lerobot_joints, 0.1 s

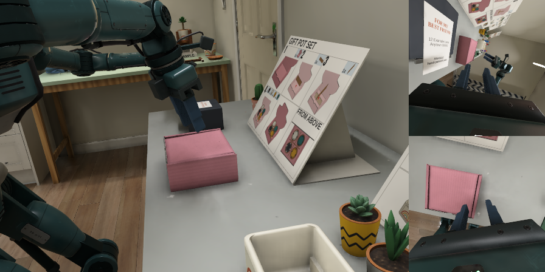R joints 107 44 -103 110 -90 72 43, 481 -144 155, 27 12 -96, 40 -92 0, 40. L joints 45 67 -47 84 -31 70 4, 487 272 167, 16 -96 -24, 2 -24 97, 30. Torso joints 335. Base. Camera 431 -792 363, 10 93 -35, 98 -14 -10
{"right_j1.pos": 107.0, "right_j2.pos": 44.0, "right_j3.pos": -102.8, "right_j4.pos": 110.2, "right_j5.pos": -90.4, "right_j6.pos": 72.4, "right_j7.pos": 42.8, "right_grip.pos": 36, "left_j1.pos": 45.5, "left_j2.pos": 66.7, "left_j3.pos": -46.5, "left_j4.pos": 83.9, "left_j5.pos": -31.0, "left_j6.pos": 70.5, "left_j7.pos": 3.5, "left_grip.pos": 27, "t1.pos": 335.4, "forward.pos": 0.0, "left.pos": 0.0, "turn_left.pos": 0.0}

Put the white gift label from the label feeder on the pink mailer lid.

{"right_j1.pos": 107.8, "right_j2.pos": 46.5, "right_j3.pos": -103.1, "right_j4.pos": 112.2, "right_j5.pos": -93.4, "right_j6.pos": 72.6, "right_j7.pos": 51.0, "right_grip.pos": 36, "left_j1.pos": 38.8, "left_j2.pos": 69.5, "left_j3.pos": -42.5, "left_j4.pos": 78.3, "left_j5.pos": -20.4, "left_j6.pos": 77.1, "left_j7.pos": -4.3, "left_grip.pos": 27, "t1.pos": 335.4, "forward.pos": 0.0, "left.pos": 0.0, "turn_left.pos": 0.0}
